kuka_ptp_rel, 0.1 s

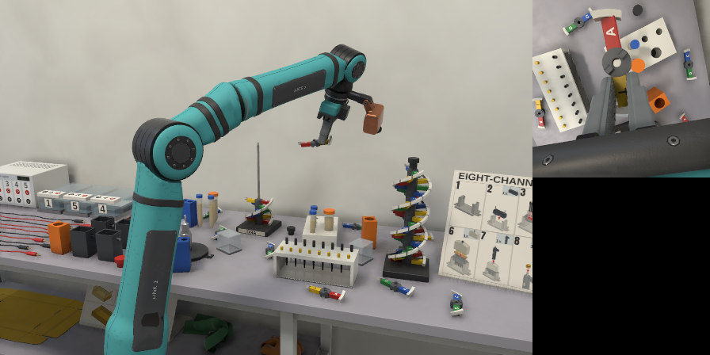R joints 17 7 70 21 102 64, 702 -114 354, 9 34 -94, 97 20 16, 13. Base. Camera -493 -777 590, 78 57 -25, 58 -81 -1

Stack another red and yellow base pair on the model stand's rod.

PTP_REL {A1 -1.93, A2 0.61, A3 -0.94, A4 1.78, A5 0.43, A6 3.19}
GRIP(0.0)
